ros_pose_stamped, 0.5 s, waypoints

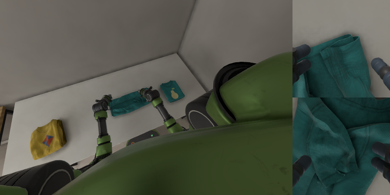R 465 -158 56, 22 0 -98, -87 -45 -20, 83, tips 0 -51 145, 12 50 147, -12 50 147. L 529 149 44, 22 0 -98, 89 -42 20, 84, tips 0 51 146, 12 -50 147, -12 -50 146. Base. Camera 89 -24 881, 39 -17 -90, -39 -92 0
right_pose: {position: {x: 0.4653, y: -0.1576, z: 0.0559}, orientation: {x: -0.845, y: 0.522, z: -0.096, w: 0.057}}
right_gripper: {position: 0.0835}
right_thumb: {thumb_x: 0.0000, thumb_y: -0.0508, thumb_z: 0.1454}
right_index: {index_x: 0.0115, index_y: 0.0499, index_z: 0.1469}
right_middle: {middle_x: -0.0115, middle_y: 0.0496, middle_z: 0.1467}
left_pose: {position: {x: 0.5294, y: 0.1491, z: 0.0436}, orientation: {x: 0.838, y: 0.535, z: 0.093, w: 0.058}}
left_gripper: {position: 0.0840}
left_thumb: {thumb_x: 0.0000, thumb_y: 0.0513, thumb_z: 0.1455}
left_index: {index_x: 0.0115, index_y: -0.0499, index_z: 0.1468}
left_middle: {middle_x: -0.0115, middle_y: -0.0498, middle_z: 0.1465}
base: {forward: 0.0000, left: 0.0000, turn_left: 0.000}

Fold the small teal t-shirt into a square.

right_pose: {position: {x: 0.4652, y: -0.1552, z: 0.0692}, orientation: {x: -0.842, y: 0.539, z: -0.002, w: 0.000}}
right_gripper: {position: 0.0843}
right_thumb: {thumb_x: 0.0000, thumb_y: -0.0513, thumb_z: 0.1455}
right_index: {index_x: 0.0115, index_y: 0.0502, index_z: 0.1469}
right_middle: {middle_x: -0.0115, middle_y: 0.0500, middle_z: 0.1466}
left_pose: {position: {x: 0.5275, y: 0.1479, z: 0.0554}, orientation: {x: 0.834, y: 0.551, z: 0.000, w: 0.000}}
left_gripper: {position: 0.0847}
left_thumb: {thumb_x: 0.0000, thumb_y: 0.0514, thumb_z: 0.1452}
left_index: {index_x: 0.0115, index_y: -0.0505, index_z: 0.1467}
left_middle: {middle_x: -0.0115, middle_y: -0.0506, middle_z: 0.1461}
base: {forward: 0.0000, left: 0.0001, turn_left: 0.000}
